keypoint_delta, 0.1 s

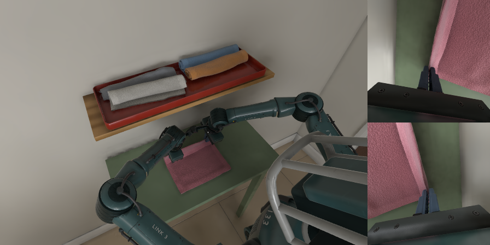R 98 785 602, -13 95 27, -43 -30 85, 4. L -66 787 517, -14 95 26, 42 30 -86, 4. Base. Camera 836, -1 75 67, 100 1 0

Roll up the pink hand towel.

R508499484487492526488486525 L508499483485490530490489520
